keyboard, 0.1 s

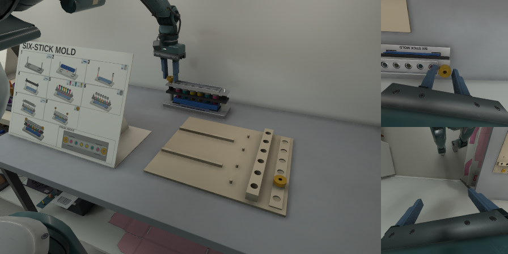R 61 -68 -117, 0 100 0, 8 0 100, 110. L -77 311 840, 0 100 0, -83 0 56, 37. Base. Camera 425, 0 54 84, 100 0 0

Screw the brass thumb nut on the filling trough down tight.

-
